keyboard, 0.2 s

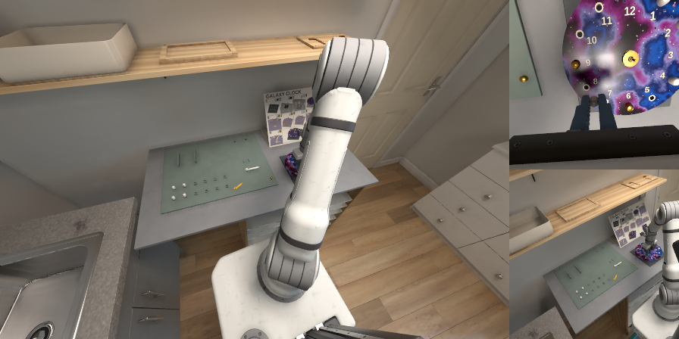R 225 624 538, 0 100 1, 96 0 28, 12. Base. Head -21 50. Camera 705, 0 76 65, 100 0 0

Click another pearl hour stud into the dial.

> d44 f2 w3 x12
